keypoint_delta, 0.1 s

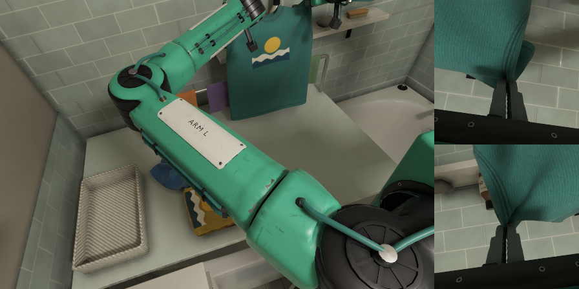R 272 345 916, -25 49 83, -96 1 -29, 4. L -8 350 838, -25 51 82, -96 -1 -29, 4. Base. Camera 820, -10 74 67, 99 13 0

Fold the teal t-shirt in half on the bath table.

R503509492496501498504501501 L502507492498503496507503499 B500500500
